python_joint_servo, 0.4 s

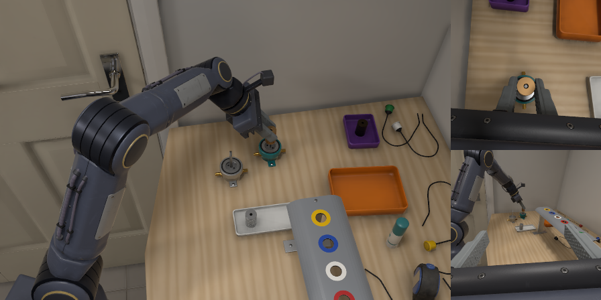R joints 4 6 3 103 65 86 62, 380 -66 313, -5 99 -9, 98 6 17, 110. L joints 17 17 -61 87 49 52 100, 336 657 95, 54 19 -82, 32 -95 0, 24. Torso joints 386. Base. Camera 469 -49 999, -19 56 -81, 96 29 -3
right.servo_j([0.068, 0.103, 0.047, 1.803, 1.128, 1.495, 1.081])
right.gripper.move(0.110)
left.servo_j([0.299, 0.293, -1.070, 1.526, 0.860, 0.906, 1.747])
left.gripper.move(0.024)
torso.move(0.386)
base.move(0.000, 0.000, 0.000)

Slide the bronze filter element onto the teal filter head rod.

right.servo_j([0.067, 0.103, 0.047, 1.804, 1.128, 1.495, 1.081])
left.servo_j([0.320, 0.309, -1.055, 1.540, 0.886, 0.892, 1.720])
left.gripper.move(0.000)
base.move(0.000, 0.000, -0.001)
